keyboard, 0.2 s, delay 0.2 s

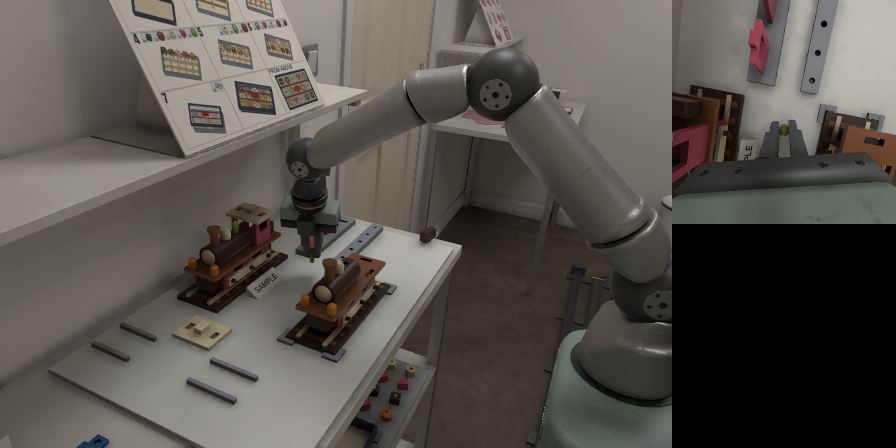R -27 522 975, 5 97 25, 98 0 -20, 13. Base. Camera 591, 2 43 90, 100 -4 0

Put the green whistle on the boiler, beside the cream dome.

> d16 r26 s33 q3 x4
